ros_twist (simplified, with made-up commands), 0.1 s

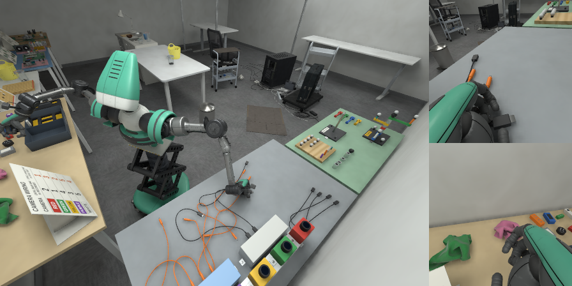R 437 -468 1108, 45 21 -87, 43 -90 0, 21, tips 17 22 106, 17 72 107, 7 44 75, -10 40 66, -22 39 60. L 39 745 785, -14 48 -86, 97 24 -2, 17, tips 17 -24 106, 17 -70 107, 6 -44 74, -10 -40 66, -21 -39 60. Base. Camera 697 756 1748, -69 -27 -68, -38 92 2

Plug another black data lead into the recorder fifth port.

right_twist: {linear: {x: 0.000, y: 0.000, z: 0.000}, angular: {x: 0.00, y: 0.00, z: 0.00}}
right_gripper: {position: 0.021}
right_thumb: {thumb_x: 0.000, thumb_y: 0.000, thumb_z: 0.000}
right_index: {index_x: 0.000, index_y: 0.000, index_z: 0.000}
right_middle: {middle_x: 0.000, middle_y: 0.000, middle_z: 0.000}
right_ring: {ring_x: 0.000, ring_y: 0.000, ring_z: 0.000}
right_little: {little_x: 0.000, little_y: 0.000, little_z: 0.000}
left_twist: {linear: {x: -0.019, y: -0.009, z: -0.002}, angular: {x: 0.00, y: 0.00, z: 0.00}}
left_gripper: {position: 0.018}
left_thumb: {thumb_x: 0.000, thumb_y: 0.000, thumb_z: 0.000}
left_index: {index_x: 0.000, index_y: 0.000, index_z: 0.000}
left_middle: {middle_x: 0.000, middle_y: 0.000, middle_z: 0.000}
left_ring: {ring_x: 0.000, ring_y: 0.000, ring_z: 0.000}
left_little: {little_x: 0.000, little_y: 0.000, little_z: 0.000}
cmd_vel: {linear: {x: 0.000, y: 0.000}, angular: {z: 0.00}}
